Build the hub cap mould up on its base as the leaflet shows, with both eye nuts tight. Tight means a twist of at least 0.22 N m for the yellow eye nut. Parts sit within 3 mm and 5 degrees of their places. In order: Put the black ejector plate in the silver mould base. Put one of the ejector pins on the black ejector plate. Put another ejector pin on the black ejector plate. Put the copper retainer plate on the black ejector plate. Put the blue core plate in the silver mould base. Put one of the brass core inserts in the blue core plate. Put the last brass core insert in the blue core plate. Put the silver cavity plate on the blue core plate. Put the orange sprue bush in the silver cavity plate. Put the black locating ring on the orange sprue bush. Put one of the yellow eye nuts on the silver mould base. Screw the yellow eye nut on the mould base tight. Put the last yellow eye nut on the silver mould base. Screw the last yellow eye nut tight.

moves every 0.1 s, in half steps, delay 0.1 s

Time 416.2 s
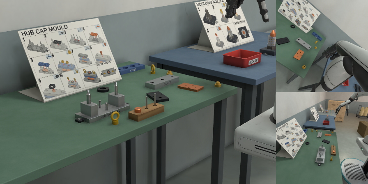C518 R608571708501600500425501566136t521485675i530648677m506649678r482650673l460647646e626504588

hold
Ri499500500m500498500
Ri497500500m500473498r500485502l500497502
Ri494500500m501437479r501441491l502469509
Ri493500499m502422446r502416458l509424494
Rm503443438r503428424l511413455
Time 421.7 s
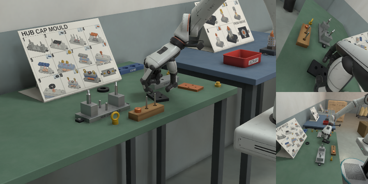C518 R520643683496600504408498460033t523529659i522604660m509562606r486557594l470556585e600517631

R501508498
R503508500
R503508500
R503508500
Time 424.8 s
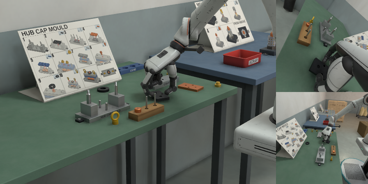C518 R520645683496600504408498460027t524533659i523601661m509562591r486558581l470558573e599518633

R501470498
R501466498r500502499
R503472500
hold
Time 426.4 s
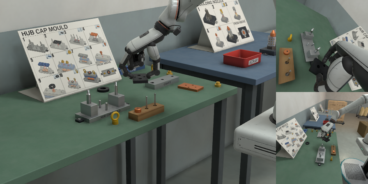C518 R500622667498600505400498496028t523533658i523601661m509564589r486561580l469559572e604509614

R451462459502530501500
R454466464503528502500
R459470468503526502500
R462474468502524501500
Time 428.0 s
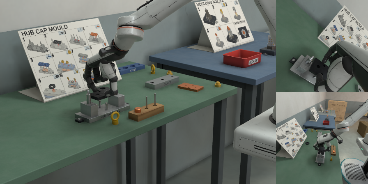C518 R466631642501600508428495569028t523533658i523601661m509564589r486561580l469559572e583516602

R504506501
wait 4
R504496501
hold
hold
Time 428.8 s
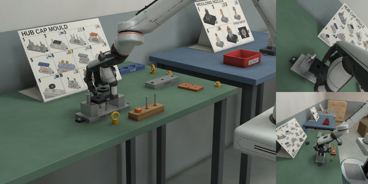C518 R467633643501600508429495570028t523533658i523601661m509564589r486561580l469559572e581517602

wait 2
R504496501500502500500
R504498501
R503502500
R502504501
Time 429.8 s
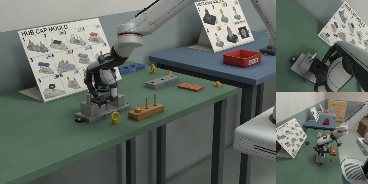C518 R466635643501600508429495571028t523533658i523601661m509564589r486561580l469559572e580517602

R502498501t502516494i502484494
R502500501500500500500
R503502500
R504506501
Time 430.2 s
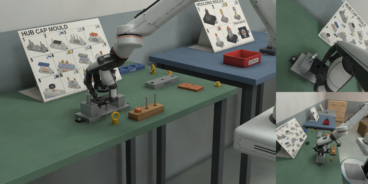C518 R466636643501600508429495571028t524533658i523601660m509564589r486561580l469559572e579518602

R504510501
R504514501
R503508500
R504506501
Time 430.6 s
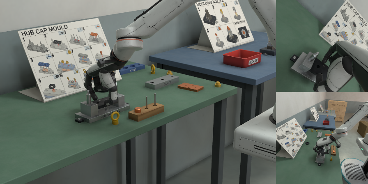C518 R466638643501600508429495570028t524533658i523601660m509564589r486561580l469559572e578519603

R504506501
R504506501
R503506500
R503508500
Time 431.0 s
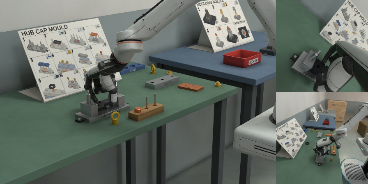C518 R466640643501600508429495570028t524533658i523601660m509564589r486561580l469559572e577519603

R504506501
R504506501
R504506501
R503504500
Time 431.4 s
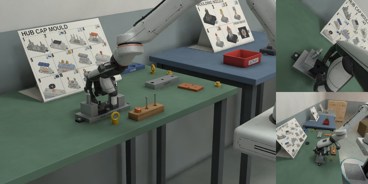C518 R466643643501600508429495570028t524533658i523601660m509564589r486561580l469559572e576520603

R503502500
hold
hold
R503496500
hold
hold
hold
R503494500
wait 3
R503498500t500513496i501488496
Rt500505499i501495499
Rt500500501i500500501
Rt499499503i500501503
Rt500497505i499502505
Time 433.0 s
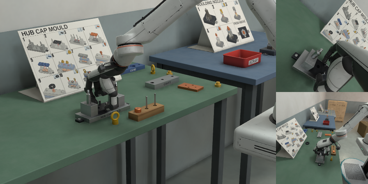C518 R466643643501600508429495570028t524533658i523601661m509564589r486561580l469559572e576520603

Rt502497505i499503505
Rt502498503r501500500l499500500
hold
Rt500501499
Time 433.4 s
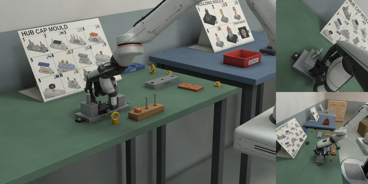C518 R466643643501600508429495571034t525529664i522604666m509564589r486561580l469559572e576520603

R503492500t497500500r499500500l501500500
R503486502i501499500l501500500
R503480502i501498500
R503478500t499498501i500500499m500499505r500499502l501498503
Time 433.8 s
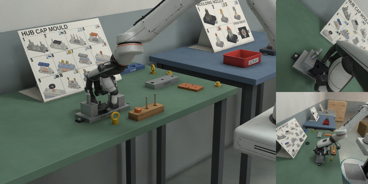C518 R466642643501600508429495571033t523530664i522604667m509564589r486561580l468559572e577520603

R503484500i499501499m500499508r500495505l501499505
Rt500498500i499502499m500499508r500497508l501498508
R502498501m500500508r500499505l501498507
Rt500499500i500501500m500499507r500500504l500500504
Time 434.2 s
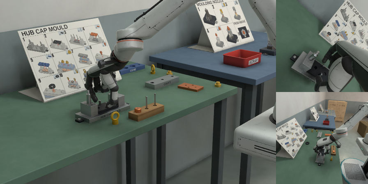C518 R466639643501600508429495571034t522528664i522604666m509563596r486557585l469557577e578519603

R503496500t500501496i500499496m500499507r500500507l501499505
R503488500500498500500t502507491i502494491
R503476500500496500500t502511491i502489492
R507456501499492502500t502510494i502490495
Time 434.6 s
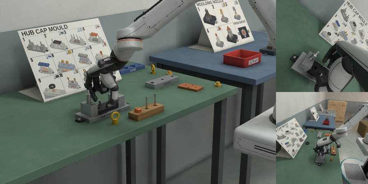C518 R466638643501600508429495570031t523530660i522603661m509562605r486557593l470556584e578519603

R516438502499488502500t501507498
R545436504497482500500i501494500
R572448505496476502500t500502500i501495500
R589468509496474502500t500502500i501495500
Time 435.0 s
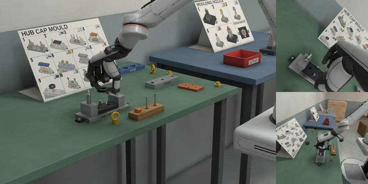C518 R471627644500600508423495563015t525540654i524593656m509562605r486557594l470555585e588513602

R594484510496472502500t500502500i500497500
R578496507496476499500t500503500
R564500506496482499500t500503500
R555502505496486499500t500501499i500498499r500500499l500500499
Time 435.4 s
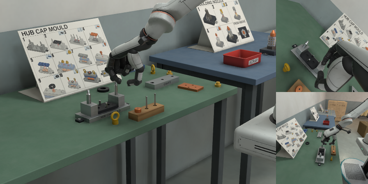C518 R489622646497600506412495547011t525543655i525588657m509562605r486557594l470555585e606506601

R552502505496486499500t500503498i501495497m500500497r500500496l500501497
R548502504497486500500t500500499i500499499m499500500r499500500l500500499
R548504504498488499500t500503499i500497499m500500498r500500499l500500499
R551504506498488499500t500500502i500503502m500500502r500500502l500499502
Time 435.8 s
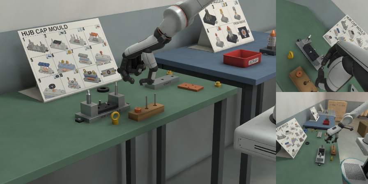C518 R500623647496600504407495537006t525546653i526585655m509562603r486557592l470556583e614505600

R554506506497488500500i500502501
R551508506497488500500t500499501
R545512504498490499500
R532514502498492499500
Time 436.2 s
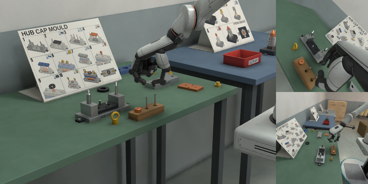C518 R511624648495600502404495529007t525546655i525587656m509562605r486557593l469555585e620504598

R516514502
R506510502
hold
hold
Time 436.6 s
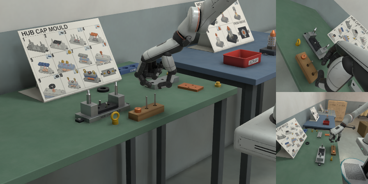C518 R515627648496600501403496525008t525546654i525587656m509562605r486557593l469555585e621504598

R502500501500498500500
hold
R502502501
R503510502
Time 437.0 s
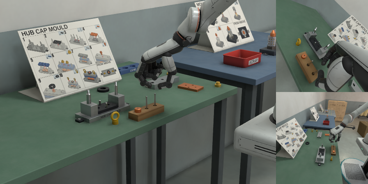C518 R515627648496600501403496524008t525546654i525587656m509562605r486557593l469555585e620504598

R505520504
R503532502
R502538501
R500530500
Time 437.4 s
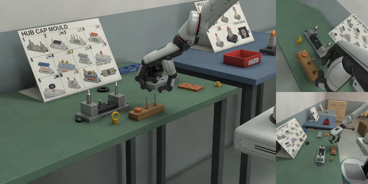C518 R515632649496600501403496524008t525546654i525588656m509562605r486557593l469555585e618504600

R502516501
R503506500
hold
hold
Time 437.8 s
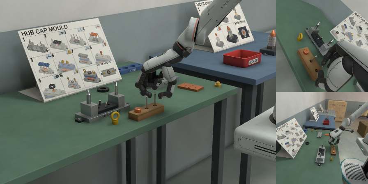C518 R515637649496600501403496524008t525546654i525588656m509562605r486557593l469555585e614505602

hold
hold
R498498499
hold
hold
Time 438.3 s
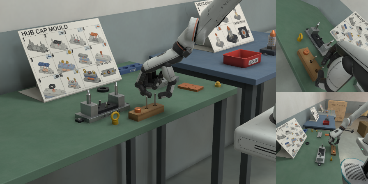C518 R515637649496600501403496524008t525546654i525588656m509562605r486557593l469555585e614505602

Rt500501500
Rt500506500i500495500
hold
R501500498i500495500
Rt500502500i501495500
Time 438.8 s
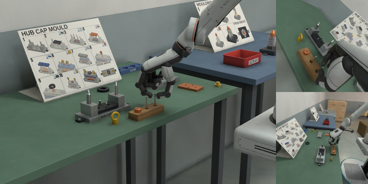C518 R515637649496600501403496524001t525551654i525584657m509562605r486557593l469555585e614505602

Rt500502500i501495500
R503498500t500502500i501495500
Rt500503500i500495500
Rt500504500i500495500
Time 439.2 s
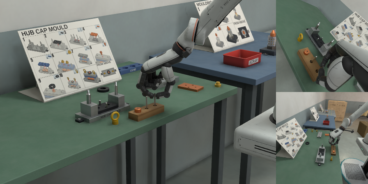C518 R515637649496600501403496524000t525553655i526578657m509562605r486557593l469555585e614505602

Rt500500499i500499499
Rt500502498i500498497m500500498r500500498l501501498
Rt501504497i501495496m500499495r500500496l501501496
Rr500500496
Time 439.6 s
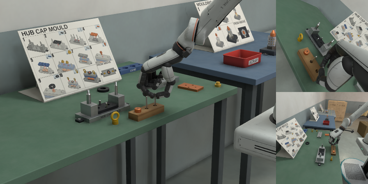C518 R515637649496600501403496524000t524553654i526577656m509562604r486557593l470556584e614505602

Rt501505498m500500495r500500496l501501496
Rm500500495r500500496l501501496
Rr500500496
Rm500500496r500501496l500501497
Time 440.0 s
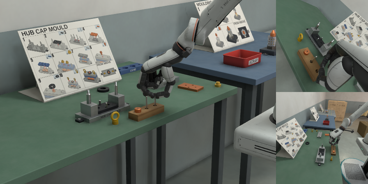C518 R515637649496600501403496524000t525554654i526576656m509561597r486557587l470557578e614505602

Rm500500496r500501496l500501497
R502496501
R502492501m500501496r499501496l500501497
R503488500
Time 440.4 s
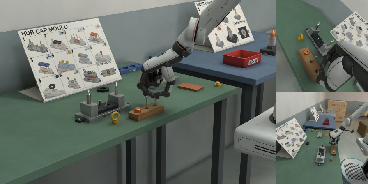C518 R515636649496600501403496524000t525554654i526576656m509561593r487558583l470558575e615505602

R501482498
R501478498m500502498r500502499l500501499
R502474501
R502474501
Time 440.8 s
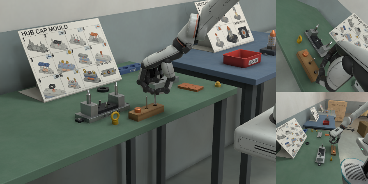C518 R515633649496600501403496524000t525554654i526576656m509563590r486559580l469559573e617504600

R503478500r499502499
R503484500
R502488501
hold
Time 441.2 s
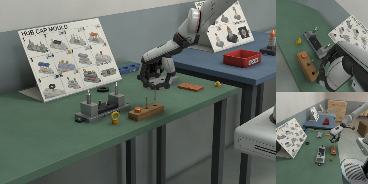C518 R515628649496600501403496524000t525554654i526576656m510564589r485561580l469560573e620504598

hold
hold
B505500500
B518500500
B533499500
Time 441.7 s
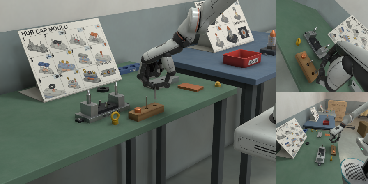C518 R515628649496600501403496524000t525554654i526576656m510564589r485561580l469560573e619504599

B540499500
B538499500
B525499500
hold
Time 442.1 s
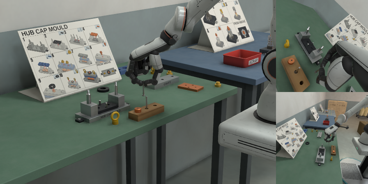C518 R503628660496600501403496524000t525554654i526576656m510564589r485561580l469560573e608504609

hold
hold
hold
hold
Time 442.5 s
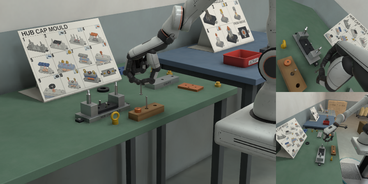C518 R502628661496600501403496524000t525554654i526576656m510564589r485561580l469560573e607504611

hold
hold
R503488500
R500476500
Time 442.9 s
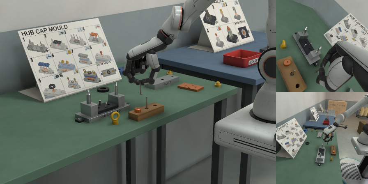C518 R502628661496600501403496524000t525554654i526576656m510564589r485561580l469560573e606504611

R492458497
R483444492498500499500
R462442483
R438448475498500499500
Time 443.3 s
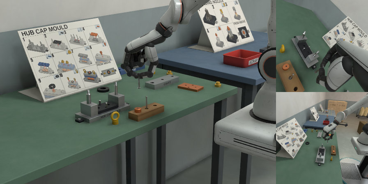C518 R500620661496600501403496524000t525554654i526576656m510564589r485561580l469560573e610504609

R425462470
R419474467498500499500
R421496469497500500500
R426518471497500500500
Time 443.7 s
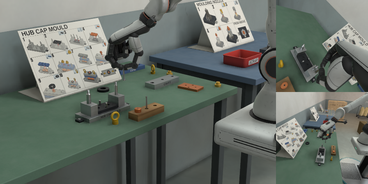C518 R484611654498600500403498525000t525554654i526576656m510564589r485561580l469560573e604504611

R450550479
R471572488498500503500
R491572495
R500558500
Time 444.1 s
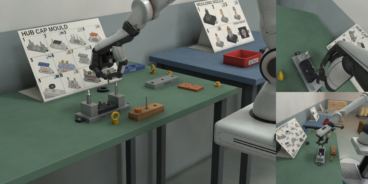C518 R472621649499600498403499524000t525554654i526576656m510564589r485561580l469560573e591507615

R504540501
R504526501
R504508501
R504500501500500500500
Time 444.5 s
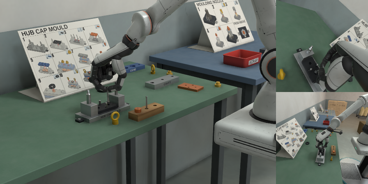C518 R471631649498600498403498525000t525554654i526576656m510564589r485561580l469560573e586509617

hold
hold
hold
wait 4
R504500501
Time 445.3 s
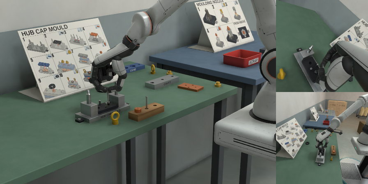C518 R472631649498600498403498525000t525554654i526576656m510564589r485561580l469560573e586509617

R506500502
R505500504
R503500502
R503502502
